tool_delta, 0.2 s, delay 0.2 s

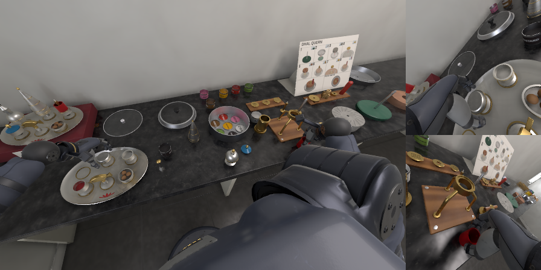R 470 558 403, 0 100 0, 57 0 82, 33, tips 15 22 125, 24 69 125, 6 70 125, -10 40 62, -21 39 56. L -423 555 318, -2 100 0, -12 0 -99, 70, tips 15 -4 125, 24 -89 125, 6 -89 125, -10 -40 65, -21 -39 59. Base. Head -34 52. Camera 604, 0 79 62, 100 0 0

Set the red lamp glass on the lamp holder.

R536487442500500498485t500508499i500495499m500495499r500500497l500501497 L482530448500500489501t500500500i500500500m500500500r500500501l500500500 B500500500
